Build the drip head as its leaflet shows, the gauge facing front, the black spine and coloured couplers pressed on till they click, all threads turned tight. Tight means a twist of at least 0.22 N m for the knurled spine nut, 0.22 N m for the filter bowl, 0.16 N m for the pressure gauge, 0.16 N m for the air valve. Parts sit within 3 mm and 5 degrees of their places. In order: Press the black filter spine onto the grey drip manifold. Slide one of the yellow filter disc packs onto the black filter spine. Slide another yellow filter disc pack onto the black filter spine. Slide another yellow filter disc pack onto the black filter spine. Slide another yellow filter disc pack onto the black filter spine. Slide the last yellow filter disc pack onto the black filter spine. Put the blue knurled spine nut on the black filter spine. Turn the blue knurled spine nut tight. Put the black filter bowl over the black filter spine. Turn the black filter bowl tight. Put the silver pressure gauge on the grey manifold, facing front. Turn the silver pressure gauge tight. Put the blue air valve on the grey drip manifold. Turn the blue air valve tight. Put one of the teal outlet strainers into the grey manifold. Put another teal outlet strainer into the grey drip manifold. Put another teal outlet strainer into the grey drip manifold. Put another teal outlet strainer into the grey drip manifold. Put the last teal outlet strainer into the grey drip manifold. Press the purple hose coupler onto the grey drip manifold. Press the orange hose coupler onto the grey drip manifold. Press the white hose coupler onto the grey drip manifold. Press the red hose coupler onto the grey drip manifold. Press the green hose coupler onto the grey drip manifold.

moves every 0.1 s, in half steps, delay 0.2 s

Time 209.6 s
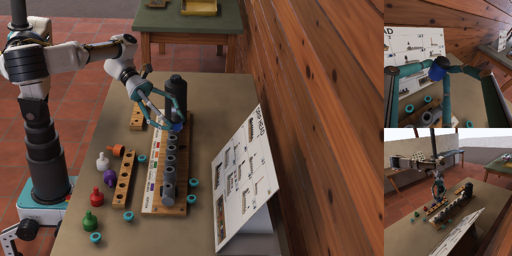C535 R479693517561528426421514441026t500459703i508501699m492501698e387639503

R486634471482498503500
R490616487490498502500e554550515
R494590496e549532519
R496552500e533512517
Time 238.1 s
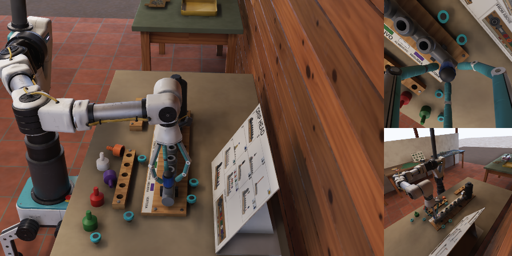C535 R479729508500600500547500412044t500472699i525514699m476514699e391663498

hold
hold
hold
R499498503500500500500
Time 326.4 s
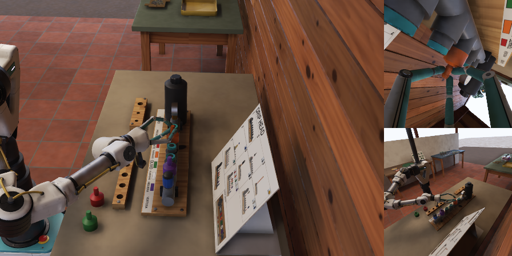C535 R480728572565522573426498567014t500487701i509509700m490510700e384703445

Ri502479497m503477495
Rt500495500i505503500m498502500
Rt500488498i508506499m495504500
Rt500491497i511509499m493506500
Rt500488498i507506500m492505500
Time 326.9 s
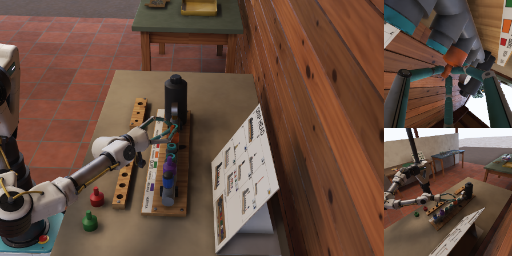C535 R480727572565522573425499567020t500482700i512510699m489510700e384703445

Rt500488501i500500501m499500500
Rt500491502i495494502m503497500
Rt500496502i492491503m505496500
Rt500500501i492489502
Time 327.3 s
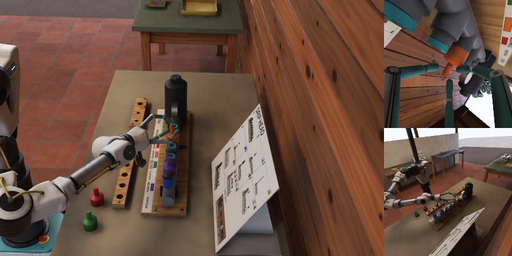C535 R479727572565522573425499567038t500466700i516515700m484512700e384703445

Ri492490500
Ri496493497
Ri501498496
Ri509504497
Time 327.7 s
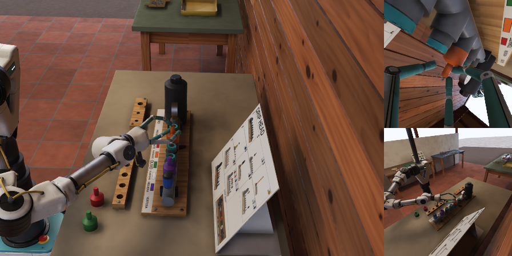C535 R479728572565522573425499567029t500466701i509508702m488510700e384703445

Ri509506497
R498498501i510507497
R496498502t500505499i504500502m494500500
R485488491t500510499i503497503
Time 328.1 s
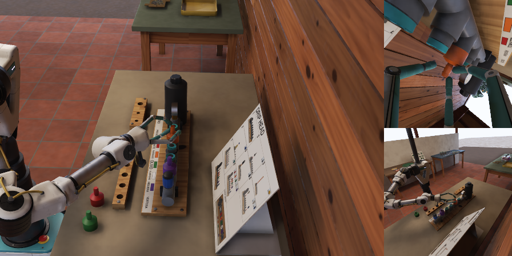C535 R480727572565522573426499567034t500466701i514512698m488510700e384702445

R471474477t500508499i502497503
R461456468t500506499i501498500
R454444467i498498499m502499499e461436462
R452450476492498507500t500506498i492495497m508496497e469430467
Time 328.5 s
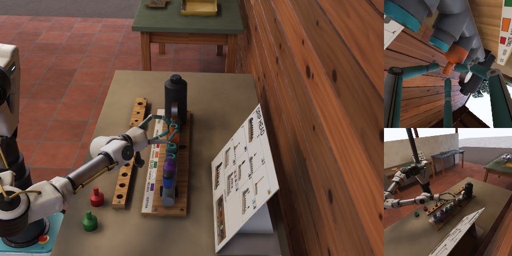C535 R477725569565522573426499567032t500475700i518511700m482510700e380699441

R450466488481498516500t500503500i501500500m500501500e485432478
R430486498463498532500t500503499i496498499m504498499e503436490
R404500502447498545500t500499501i505503501m495503501e526434505
R382512501435498557500i503502501
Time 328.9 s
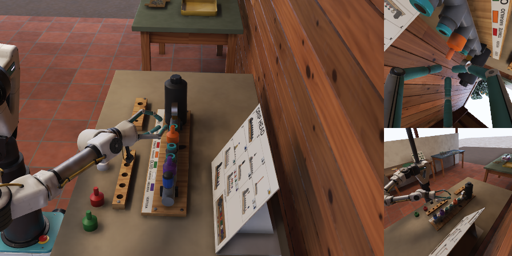C535 R467718564562535570426499567024t500480699i515509699m485509699e377687437

R372520498427498564500m496502501
R372528498425500565500
R374532499423500566500e634438601
R379538500425500565500e633444621
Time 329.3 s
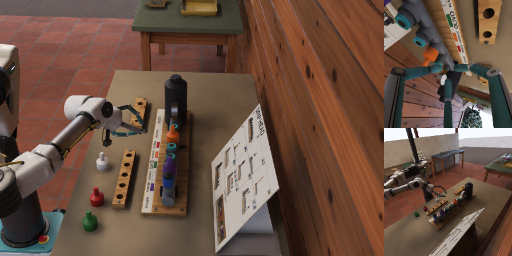C535 R447723563544574551426499567029t500479699i518511699m482510699e391677444

R386544501430498561500
R411550499444498549500
R442550500463500530500
R468536500481500516500
